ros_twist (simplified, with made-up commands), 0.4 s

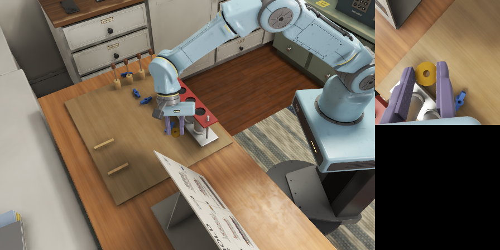R 661 110 991, 1 48 -88, 99 -10 -4, 29. Camera 640 693 1703, -4 -64 -76, -100 7 -2

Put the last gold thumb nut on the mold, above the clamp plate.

twist: {linear: {x: -0.185, y: -0.063, z: 0.075}, angular: {x: 0.61, y: 0.02, z: 0.98}}
gripper: {position: 0.020}
